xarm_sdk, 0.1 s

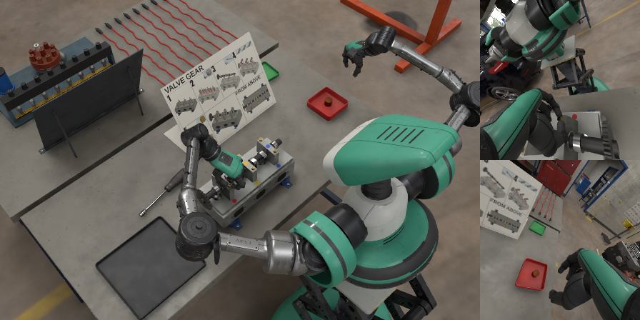R 473 -400 250, 0 0 -100, 97 -25 0, 23, tips 15 21 125, 15 73 125, 6 44 74, -10 40 66, -21 39 59. L 419 190 155, 0 0 -100, 84 54 0, 2, tips 18 -34 106, 19 -57 109, 6 -45 62, -10 -43 56, -22 -42 51. Base. Camera -263 698 1404, 47 -38 -80, -65 -76 -2
right.set_servo_cartesian([472.7, -400.1, 249.5, -179.9, 0.1, 75.4])
right.set_gripper_position(202)
right.move_thumb(14.9, 20.6, 124.7)
right.move_index(15.0, 73.2, 125.1)
right.move_middle(5.8, 43.5, 74.3)
right.move_ring(-9.6, 40.2, 65.6)
right.move_little(-21.3, 38.9, 59.4)
left.set_servo_cartesian([418.5, 189.7, 155.3, -180.0, -0.1, 123.0])
left.set_gripper_position(18)
left.move_thumb(18.2, -34.1, 106.3)
left.move_index(19.3, -57.3, 109.1)
left.move_middle(6.3, -45.1, 62.3)
left.move_ring(-10.1, -42.6, 55.9)
left.move_little(-21.9, -42.3, 50.8)
base.move(0.0, 0.0, 0.0)

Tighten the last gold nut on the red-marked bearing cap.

right.set_servo_cartesian([472.1, -399.3, 250.2, -179.9, 0.1, 75.4])
right.set_gripper_position(200)
right.move_thumb(15.0, 20.6, 124.7)
right.move_index(15.0, 73.4, 125.2)
right.move_middle(5.7, 43.6, 74.5)
right.move_ring(-9.7, 40.2, 65.1)
right.move_little(-20.7, 39.2, 59.6)
left.set_servo_cartesian([419.1, 190.5, 155.0, -180.0, -0.2, 136.5])
left.set_gripper_position(47)
left.move_thumb(18.2, -31.1, 106.3)
left.move_index(19.3, -59.3, 108.1)
left.move_ring(-10.5, -42.1, 56.1)
left.move_little(-21.5, -42.3, 50.7)
